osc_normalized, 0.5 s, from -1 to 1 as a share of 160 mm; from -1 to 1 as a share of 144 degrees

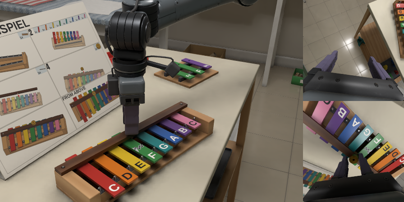R 598 -333 72, 0 0 -100, 58 82 0, 34. L 456 93 164, 39 -15 -91, -26 -97 5, 94. Base. Camera 1030 160 474, -63 -62 -47, -71 70 2

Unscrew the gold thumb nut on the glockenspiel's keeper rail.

[0.002, 0.001, 0.000, 0.001, 0.000, -0.414, 0.27, 0.000, 0.000, 0.000, 0.000, 0.000, 0.000, -1.00, 0.000, 0.000, 0.000]
